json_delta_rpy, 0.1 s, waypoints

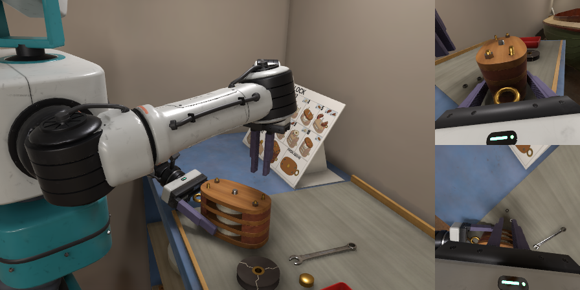R 569 -47 131, -1 0 -100, 34 -94 0, 23. L 438 -60 34, 25 -92 -31, -97 -26 0, 98. Base. Camera -59 -652 552, 58 72 -38, 79 -62 1

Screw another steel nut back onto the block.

{"right": {"position": {"x": 7.4, "y": 5.0, "z": -61.9}, "rotation": {"roll": 0.1, "pitch": -0.6, "yaw": 32.6}}, "left": {"position": {"x": 0.7, "y": 0.7, "z": 0.9}, "rotation": {"roll": 0.3, "pitch": 0.1, "yaw": 0.2}, "grip": 0.69}, "base": {"forward": -0.1, "left": 0.1, "turn_left": 0.0}}
